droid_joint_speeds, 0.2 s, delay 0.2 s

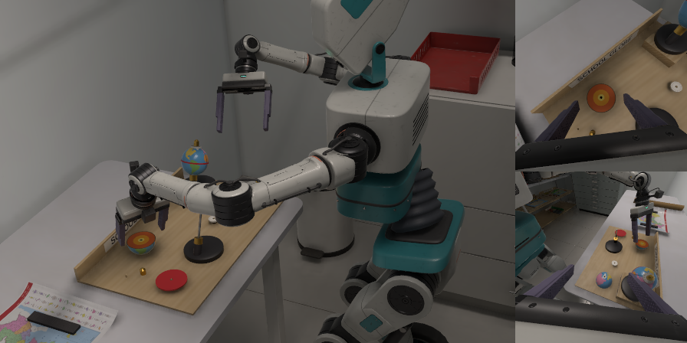R joints 69 35 -49 88 112 -90 132, 463 -50 975, -20 73 -65, 98 21 -7, 128. L joints 94 59 -102 81 -78 56 -18, 603 335 835, 36 -27 -89, -60 -80 1, 106. Torso joints 274. Base. Camera -430 1705 2018, 38 -77 -52, -92 -39 -8

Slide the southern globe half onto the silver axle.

[0.00, 0.00, 0.00, 0.00, 0.00, 0.00, 0.00, 0.00, -0.17, -0.17, 0.00, -0.19, 0.00, -0.16, -0.04, 0.17, 0.000, 0.000, 0.000, 0.00]
